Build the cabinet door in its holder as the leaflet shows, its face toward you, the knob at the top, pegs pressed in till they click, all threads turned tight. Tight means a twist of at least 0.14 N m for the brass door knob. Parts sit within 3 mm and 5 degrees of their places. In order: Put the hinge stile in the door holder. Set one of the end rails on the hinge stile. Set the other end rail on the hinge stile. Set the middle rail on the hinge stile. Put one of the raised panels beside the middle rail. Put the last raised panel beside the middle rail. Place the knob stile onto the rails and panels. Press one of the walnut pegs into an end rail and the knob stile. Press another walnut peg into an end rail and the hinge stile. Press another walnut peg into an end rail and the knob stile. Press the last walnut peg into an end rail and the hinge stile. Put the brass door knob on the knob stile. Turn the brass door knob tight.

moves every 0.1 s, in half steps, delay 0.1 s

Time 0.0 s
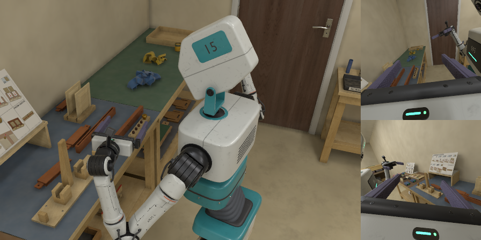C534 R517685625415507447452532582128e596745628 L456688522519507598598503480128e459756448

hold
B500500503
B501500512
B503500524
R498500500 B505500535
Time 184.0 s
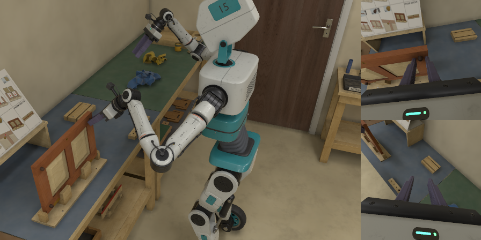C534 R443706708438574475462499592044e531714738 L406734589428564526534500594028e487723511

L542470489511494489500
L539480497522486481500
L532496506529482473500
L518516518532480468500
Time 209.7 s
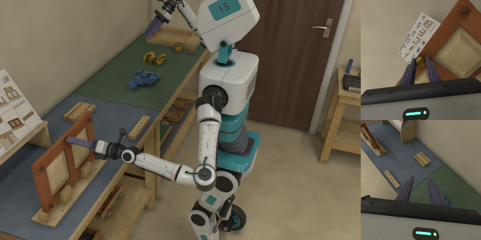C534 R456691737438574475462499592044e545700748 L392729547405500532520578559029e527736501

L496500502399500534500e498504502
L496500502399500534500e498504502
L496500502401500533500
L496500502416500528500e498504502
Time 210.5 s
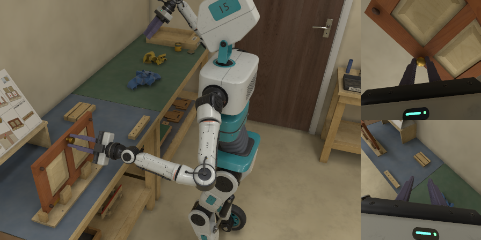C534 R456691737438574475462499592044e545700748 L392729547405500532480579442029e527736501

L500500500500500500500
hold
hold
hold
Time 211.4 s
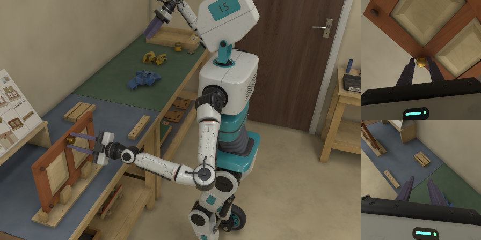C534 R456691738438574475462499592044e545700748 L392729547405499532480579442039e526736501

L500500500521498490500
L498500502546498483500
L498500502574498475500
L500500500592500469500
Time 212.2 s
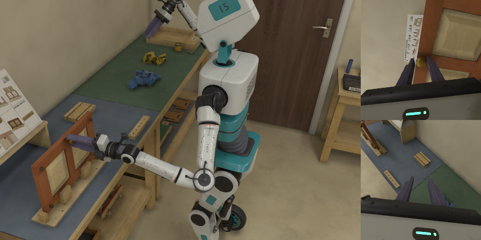C534 R456691738438574475462499592044e545700748 L391729547405501532513591539039e526748509

L500500502601500466500
L500500500601500466500
L500500500603498466500
L500500500603498466500
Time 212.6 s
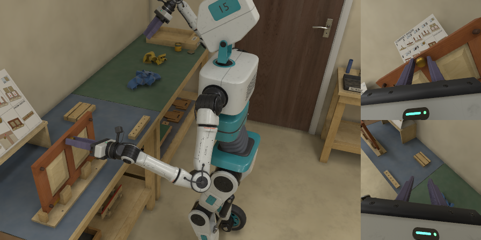C534 R456691738438574475462499592044e544700748 L391729547405501532530532590039e523760522

L500500500601498466500
L500500500601500466500
L500500500603500466500
L500500500603498466500
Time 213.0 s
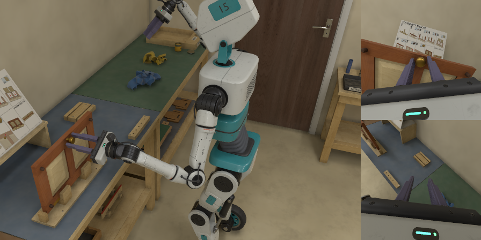C534 R456691738438574475462499592044e544700748 L391729547405501532528451583039e518768537

L500500500603498466500
L500500500603498466500
L500500500603500466500
L500498500601500466500
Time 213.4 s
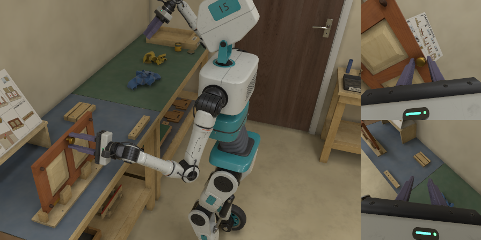C534 R456691738438574475462499592044e544700748 L392729547405500532507403521039e513771550

L498500500601500464500
L498500500603498464500e465496560
L500500500603498466500
L500500500601500466500
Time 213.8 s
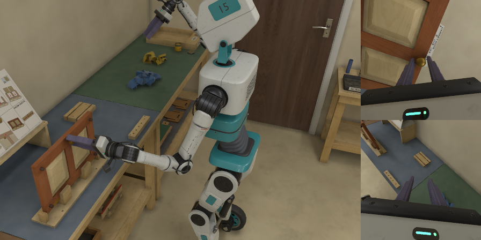C534 R456691738438574475462499592044e544700748 L391729547405500532482418446039e506771562

L500500498588500470500
L500500500569500476500
L500498500542500485500
hold
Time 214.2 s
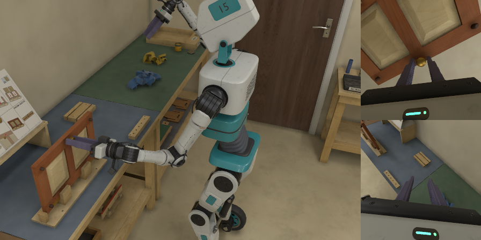C534 R456691738438574475462499592044e544700748 L391729547405500532469470410039e499768572

hold
L500500500500500500461
hold
hold
hold
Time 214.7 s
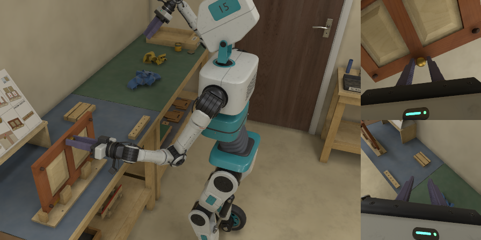C534 R456691738438574475462499592044e544700748 L391729547405500532469471409039e499768572

hold
hold
L500500500498500502500
L500500500477500507500
L502500498452500516500e515506480
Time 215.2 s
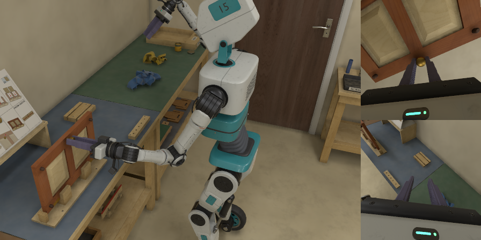C534 R456691738438574475462499592044e544700748 L391729547405500532469471409029e499768572

L502500498426500525500
L500500498408500531500
L500500498399500532500
L500500500397500534500e530506449
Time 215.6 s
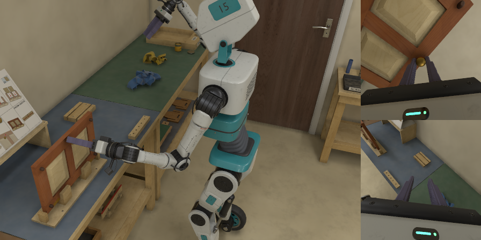C534 R456691738438574475462499592044e545700748 L392729547405500532479425438029e504770565

L500500500397502534500
L502500500397502534500
L502500500397500534500
L500500500397500534500
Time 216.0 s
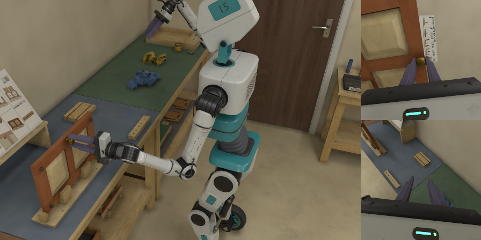C534 R456691738438574475462499592044e545700748 L392729547405500532503401511029e511771552

L500500500397502534500e524490449
L500500500397502534500
L500500500397500534500
L502500500397500534500
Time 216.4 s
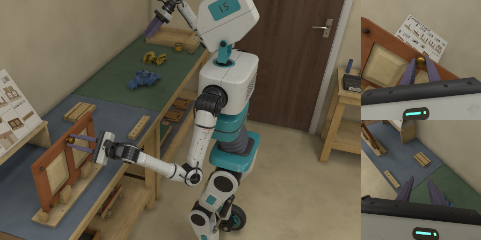C534 R456691738438574475462499592044e545700748 L391729547405501532527450582029e518768538

L502500500397502534500
L500500500397502534500
L500500498397500534500
L500500500397500534500
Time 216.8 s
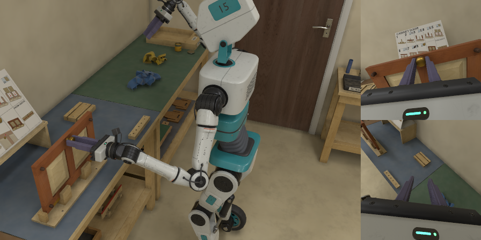C534 R456691737438574475462499592044e545700748 L391729547405500532531520593029e522763528

L500500500397500534500
L500500500397500534500
L500500500395500534500
L500500500395500532500
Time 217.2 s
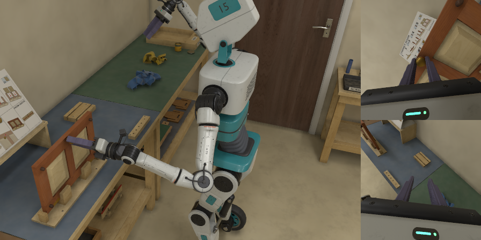C534 R456691737438574475462499592044e545700748 L391729547405499531515586548029e526753515

L500500500397500532500
L500500500399500532500
L500500500412500528500
L500500500431500522500
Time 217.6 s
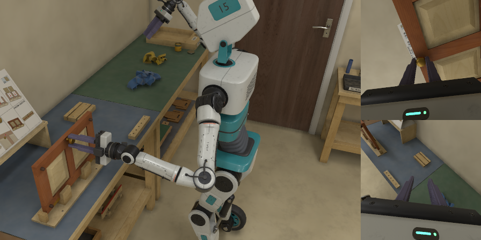C534 R456691737438574475462499592044e545700748 L391729547405500531488592464029e526740504

L500500500458500513500
hold
L500500500498500500500
hold
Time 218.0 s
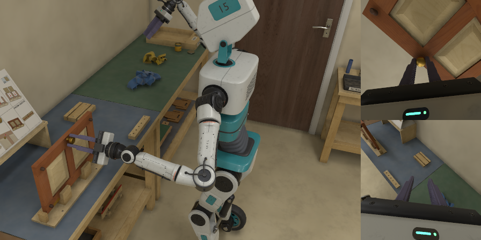C534 R456691738438574475462499592044e545700748 L391729547405500532480579441029e526738502

L500500500500500500510
hold
hold
hold
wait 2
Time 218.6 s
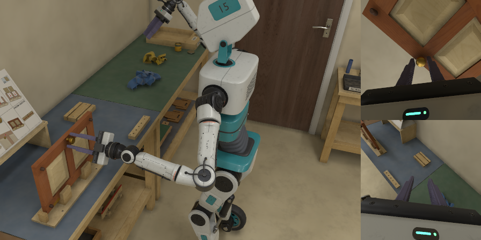C534 R456691738438574475462499592044e545700748 L391729547405500532480579441039e526738502

L500500500502500498500
L500500500523500493500
L502500500548500484500
L502502500574500475500
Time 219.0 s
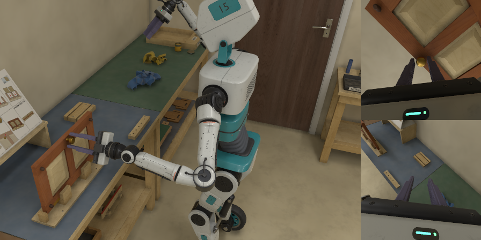C534 R456691738438574475462499592044e545700748 L391729547405500532484586452039e526738503

L500500500592500469500
L500500500601500466500
L500500500601500466500
L500500500601500466500e492556551
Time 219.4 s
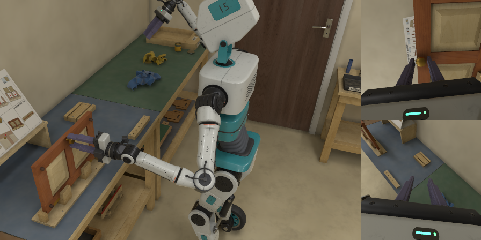C534 R456691738438574475462499592044e545700748 L392729547405501532510595529039e526750512

L500500500601500466500
L500502500603500466500
L500500500603498466500
L500500500601498464500
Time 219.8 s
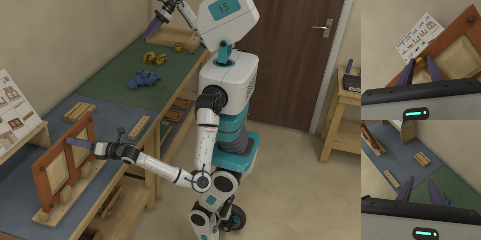C534 R456691738438574475462499592044e545700748 L392729547405500532528550582039e524759521

L500500500601500466500
L500500500603500466500
L500500500603498464500
L500500500601498464500
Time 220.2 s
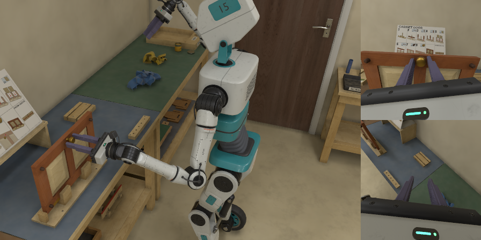C534 R456691738438574475462499592044e544700748 L392729547405501533531470590039e520767535

L500500500601498466500
L500500500603500466500
L498500500603500466500
L498500500601498464500
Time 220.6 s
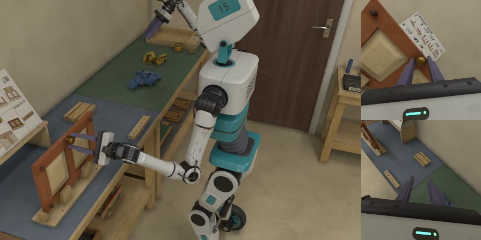C534 R456691738438574475462499592044e545700748 L392729547406500533514409540039e514770547

L500500500601498464500
L500498500603500466500
L500498500603500466500
L500500500603498464500e465492556
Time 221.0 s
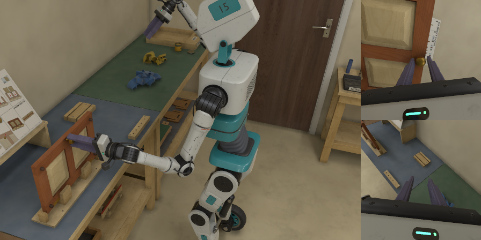C534 R456691738438574475462499592044e545700748 L392729547405500533484412455039e506771561

L500500500601498464500
L500500500588500470500
L500500498569500476500
L498500500542500485500
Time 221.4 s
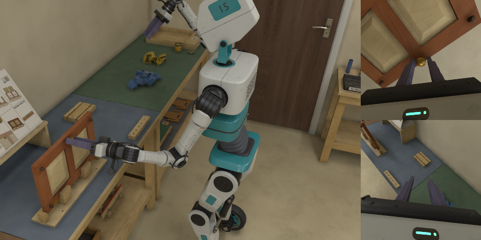C534 R456691738438574475462499592044e545700748 L392729547405500532471459414039e501769570

hold
L500500500
hold
L500500500500500500461
L500500500
hold
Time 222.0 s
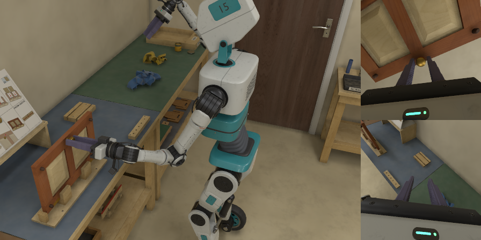C534 R456691738438574475462499592044e545700748 L392729547405500532469471409039e499768572

hold
hold
hold
L500500500498500500500
L500500498477500507500
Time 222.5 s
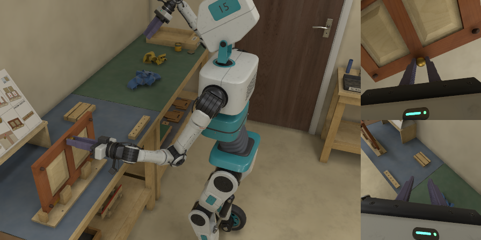C534 R456691738438574475462499592044e545700748 L392729547405500532469471409029e499768572

L500500498452500516500e513506479
L500500498426500525500
L500500500408500531500
L500500500399502534500
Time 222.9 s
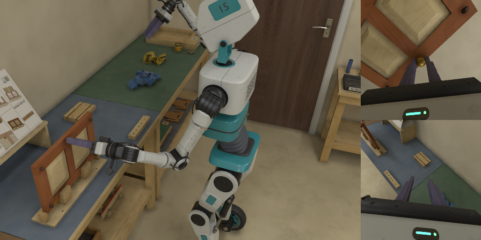C534 R456691738438574475462499592044e545700748 L391729547405500532476432431029e502770567

L500500500397502534500e530506449
L500500500397500534500
L500500500397500536500
L502500500397502536500
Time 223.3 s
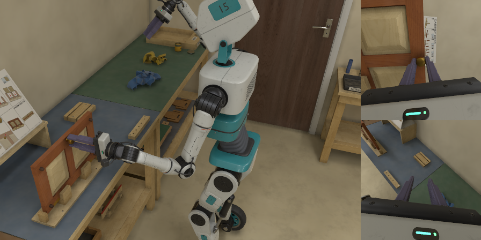C534 R456691738438574475462499592044e545700748 L391729547405500532500400501029e509771556

L502500500397502534500
L500500500397500534500
L500500500397500534500e522488448
L500500500397502534500
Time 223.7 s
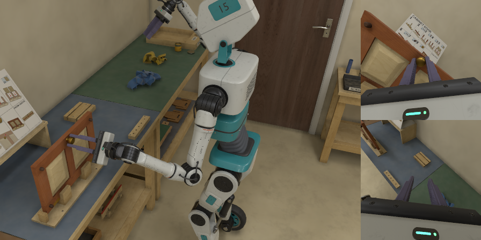C534 R456691738438574475462499592044e545700748 L391729547405500532524433571029e516770543

L500500500397502534500
L500500500397500534500
L502500500397500534500
L500500500397502534500
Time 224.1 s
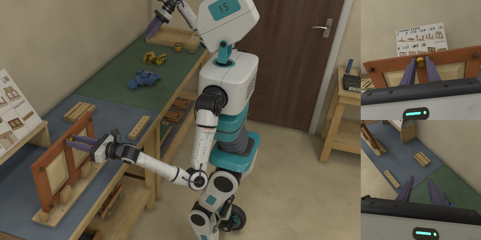C534 R456691738438574475462499592044e544700748 L391729547405500532531510594029e521765531

L500500500397502534500
L500500498397500534500
L500500498397500534500
L500500498397500534500
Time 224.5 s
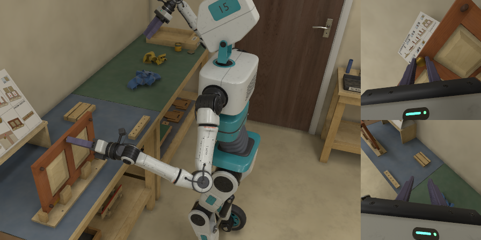C534 R456691738438574475462499592044e544700748 L391729547405500532519580556029e525757518

L500500500397500534500
L500500500397500532500
L500500500397500532500
L500500500412500530500
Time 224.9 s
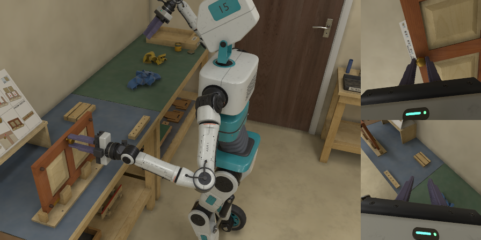C534 R456691737438574475462499592044e544700748 L391729547405500532494598481029e526744506

L500500500431500522500
L500500500458500513500
L500500500485500504500
hold
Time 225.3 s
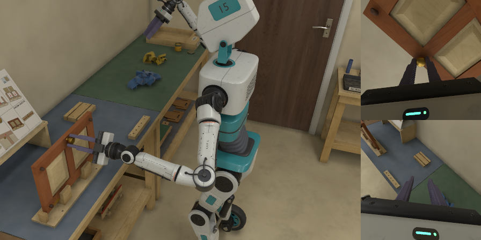C534 R456691738438574475462499592044e544700748 L391729547405500532480579442029e526738502

hold
L500500500500500500510
hold
hold
hold
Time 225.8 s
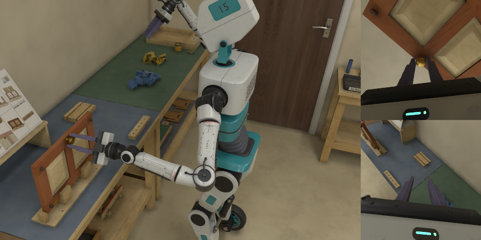C534 R456691738438574475462499592044e544700748 L391729547405500532480579441039e526738502

L500500500511500495500
L500500500536500486500
L500500502561500479500
L500500500584498472500
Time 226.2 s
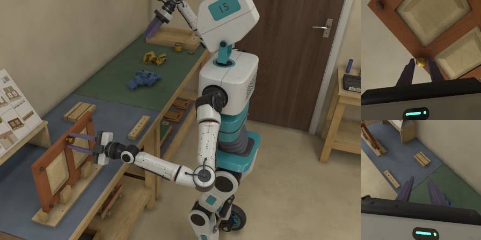C534 R456691738438574475462499592044e544700748 L391729547405501532486589457039e526739503

L500500500597498467500
L500500500601500466500e497554544
L500500500603500466500
L500500500603500466500
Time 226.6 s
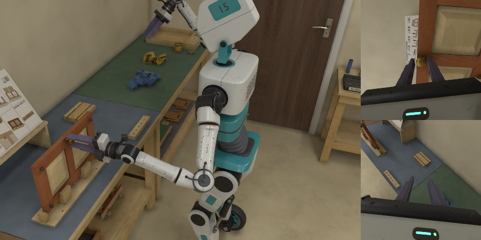C534 R456691738438574475462499592044e544700748 L391729547405501532511595529039e526750511

L500500502601500466500
L500500500601498466500
L500502500601498466500
L500500500603500466500
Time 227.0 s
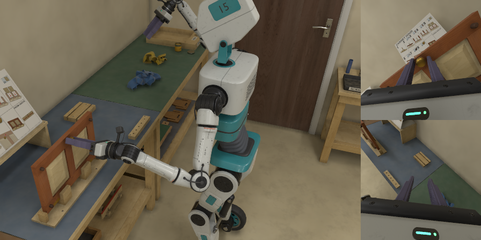C534 R456691738438574475462499592044e544700748 L391729547405501532529541586039e523762525

L500500500603500464500
L500500500601498464500
L500500500601498466500
L500500500603498466500
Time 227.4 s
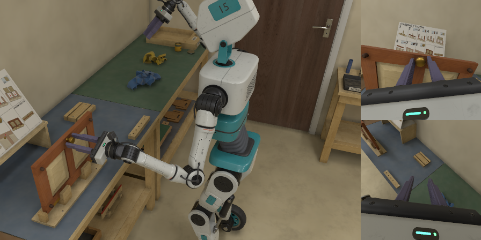C534 R456691738438574475462499592044e544700748 L391729547405501532529461587039e518768538

L500500500603500464500
L500500500603500464500
L500500500603498464500
L500500500601498466500
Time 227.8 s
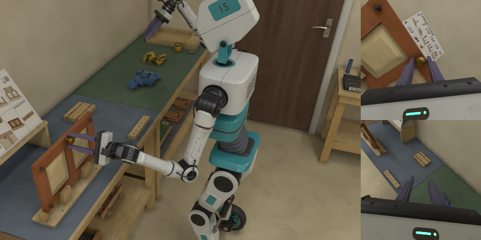C534 R456691738438574475462499592044e544700748 L391729547406501533510405530039e512771550

L500498500601498466500e467498558
L498500500603498464500
L498500500603500464500
L500500498601500466500
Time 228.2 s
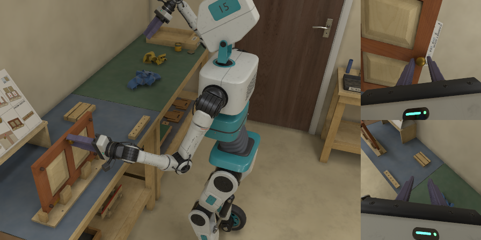C534 R456691738438574475462499592044e544700748 L391729547405500532484413454039e505771563

L500500498595498467500e466486550
L500500500580498471500
L500498502557500481500
L500500500527500491500
